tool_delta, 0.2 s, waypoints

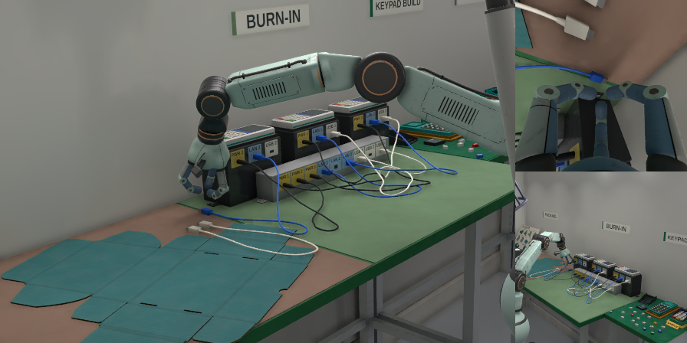R -149 480 1540, -17 93 32, -69 -34 64, 16, tips 0 -16 132, 14 8 132, -14 8 132. Base. Camera 1338, -2 27 96, 100 6 0

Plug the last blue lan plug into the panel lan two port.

R502496512500500500499t500500500i500500500m500500500 B500500500
